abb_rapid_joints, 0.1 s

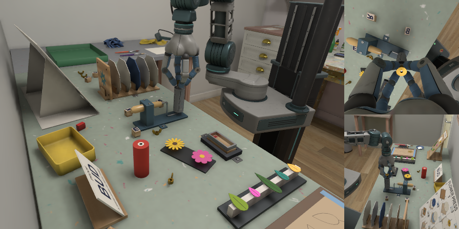R joints 48 -89 7 95 1 77 -134, 439 114 137, 0 0 -100, -100 8 0, 20, tips 0 -19 156, 19 0 157, 0 20 157, -20 0 157. Torso joints 459. Camera 688 820 411, -27 -84 -48, -96 28 4
MoveAbsJ [47.7,-89.4,7.4,95.2,0.7,77.3,-134.2], vmax, fine, tool0;
g_MoveTo 20.2;
Set_thumb [0.0,-19.4,156.5];
Set_index [19.2,0.0,156.8];
Set_middle [0.0,19.7,156.8];
Set_ring [-19.9,0.0,156.8];
Set_torso [459.3];

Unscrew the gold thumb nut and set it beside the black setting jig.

MoveAbsJ [47.6,-89.3,7.4,95.0,0.7,77.6,-133.4], vmax, fine, tool0;
g_MoveTo 24.6;
Set_thumb [0.0,-22.5,156.5];
Set_index [22.3,0.0,156.9];
Set_middle [0.0,22.8,156.8];
Set_ring [-23.1,0.0,156.8];
